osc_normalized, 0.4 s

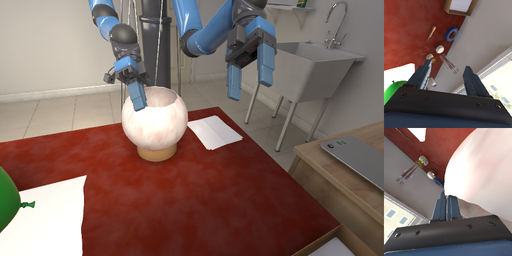R 583 368 194, 56 57 -60, -75 5 -66, 5. L 583 626 305, 74 24 -62, 36 64 68, 70. Camera 954 649 450, -77 -28 -58, -38 93 6

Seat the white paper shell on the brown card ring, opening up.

[-0.003, -0.001, 0.001, 0.001, -0.001, 0.014, 0.36, 0.000, 0.000, 0.000, 0.000, 0.000, 0.000, -0.50]
